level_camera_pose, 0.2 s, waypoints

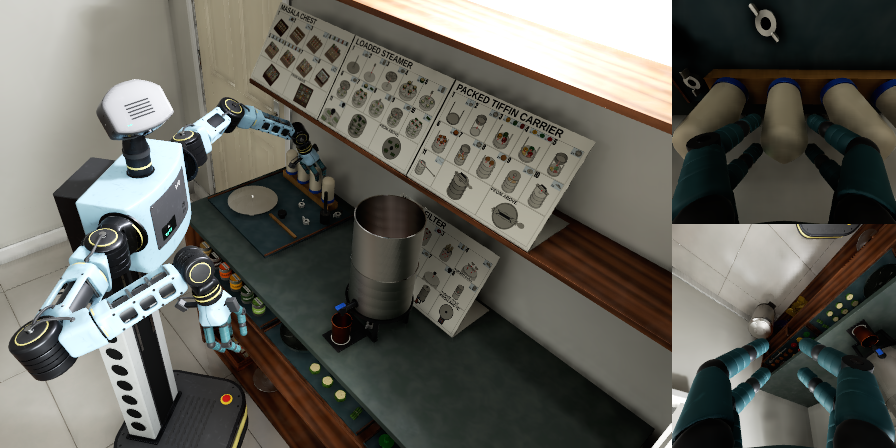R -191 959 780, 28 96 -5, 18 0 98, 30, tips 18 -23 131, 19 23 131, -19 23 131, -19 -24 131. L -30 1185 1831, 31 92 24, -62 0 79, 47, tips 18 32 131, 19 -31 131, -19 -32 131, -19 32 131. Base. Camera 1317, 3 62 78, 100 -5 0
R452740445528596495518500598030t500500500i500500500m500500500r500500500 L493796708531592524438500579047t500500500i500500500m500500500r500500500 B500500500

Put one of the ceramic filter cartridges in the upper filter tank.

Rt500499500m500501500 L492796708531592524438500579038t500495500i500505500m500505500r500495500
